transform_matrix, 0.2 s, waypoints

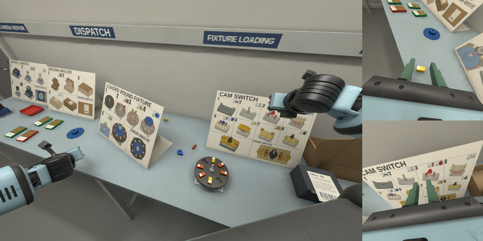R 465 -468 273, 63 -35 -69, -48 -88 0, 20. L 596 407 58, 75 39 -54, 46 -89 0, 39. Base. Head -12 40. Camera 122 -18 573, 75 -16 -64, -21 -98 0
right matrix: 0.604 -0.482 0.634 0.465 -0.329 -0.876 -0.352 -0.468 0.726 0.004 -0.688 0.273; gripper: 0.020
left matrix: 0.477 0.461 0.749 0.596 0.251 -0.887 0.386 0.407 0.842 0.004 -0.539 0.058; gripper: 0.039
base: 0.000 0.000 0.000
head: -0.210 0.696

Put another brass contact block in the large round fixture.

right matrix: 0.605 -0.482 0.634 0.465 -0.329 -0.876 -0.352 -0.468 0.725 0.005 -0.688 0.273
left matrix: 0.476 0.462 0.748 0.602 0.253 -0.887 0.387 0.410 0.842 0.004 -0.539 0.043
head: -0.209 0.697
